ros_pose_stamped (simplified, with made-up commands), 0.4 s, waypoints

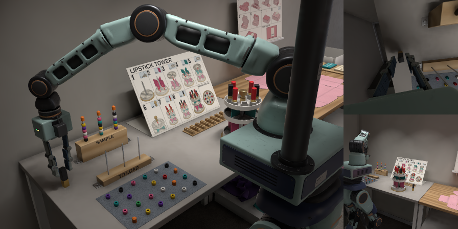R 535 416 816, 0 0 -100, 16 -99 0, 34. Base. Camera -368 711 1408, 69 -58 -43, -65 -76 -3
pose: {position: {x: 0.5348, y: 0.4161, z: 0.8157}, orientation: {x: 0.997, y: 0.080, z: -0.002, w: 0.001}}
gripper: {position: 0.0341}
base: {forward: 0.0000, left: 0.0000, turn_left: 0.000}

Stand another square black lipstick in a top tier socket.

pose: {position: {x: 0.5353, y: 0.4165, z: 0.8117}, orientation: {x: 0.997, y: 0.080, z: -0.002, w: 0.000}}
gripper: {position: 0.0001}
